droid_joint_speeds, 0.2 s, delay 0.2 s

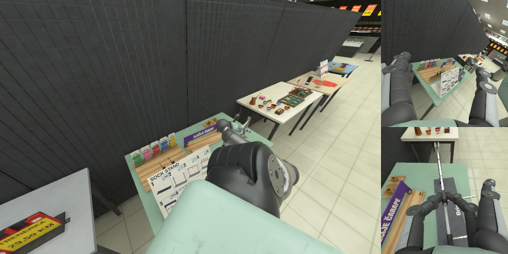R joints -39 39 41 97 27 -81 151, 154 -845 298, -28 -78 -57, -95 32 3, 0, tips 0 -11 145, 23 84 143, 0 7 147, -23 83 143. L joints -27 132 -18 129 58 28 -156, 455 157 598, 29 -95 -7, -88 -30 38, 126, tips 0 76 145, 23 -74 147, 0 -74 147, -23 -74 147. Torso joints 905. Base. Head -60 40. Camera 95 -75 892, 38 -67 -64, -87 -50 0

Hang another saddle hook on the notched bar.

[0.07, -0.01, -0.12, -0.13, 0.03, 0.11, 0.04, 1.00, 0.000, 0.000, 0.000, 0.000, 0.000, 0.000, 0.000, 0.000, 0.000, 0.000, 0.000, 0.000, 0.02, 0.00, -0.01, 0.01, 0.00, 0.00, 0.00, 0.00, 0.000, 0.000, 0.000, 0.000, 0.000, 0.000, 0.000, 0.000, 0.000, 0.000, 0.000, 0.000, -0.003, 0.000, 0.000, 0.00, 0.00, 0.00]
